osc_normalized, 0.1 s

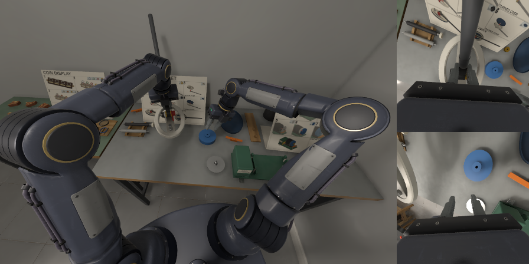R 465 -181 174, 4 35 -94, 3 -94 -35, 38. L 566 15 256, 34 0 -94, 0 -100 0, 17. Base. Camera 50 -14 649, 63 -15 -76, -23 -97 0

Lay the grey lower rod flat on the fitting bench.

[0.000, -0.009, -0.002, 0.004, -0.001, 0.000, 0.31, 0.000, -0.009, 0.000, 0.004, 0.000, 0.000, 1.00, -0.020, -0.093, -0.071]
